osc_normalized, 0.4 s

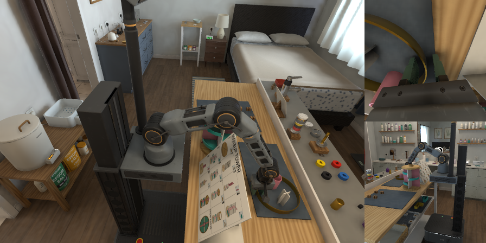R 562 -79 33, -1 0 -100, -100 -6 1, 34. Base. Camera 196 -631 900, -4 77 -64, 100 7 3

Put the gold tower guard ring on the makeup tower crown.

[0.000, 0.003, -0.013, 0.000, -0.005, -0.001, 1.00, 0.000, 0.000, 0.000]
